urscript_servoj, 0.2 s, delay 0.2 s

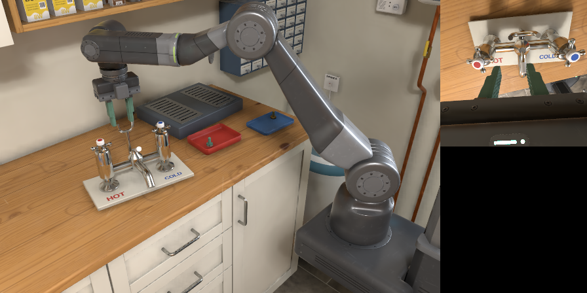R joints -36 49 41 0 90 47, 627 330 215, 0 0 -100, -19 -98 0, 39. Torso joints 484. Camera -264 785 708, 63 -58 -52, -68 -73 -2
servoj([-0.6253, 0.8469, 0.7159, 0.0028, 1.5742, 0.8150])
rq_move(165)
set_torso([0.484])

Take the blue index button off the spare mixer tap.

servoj([-0.5203, 0.7083, 0.9704, 0.0013, 1.4618, 0.7098])
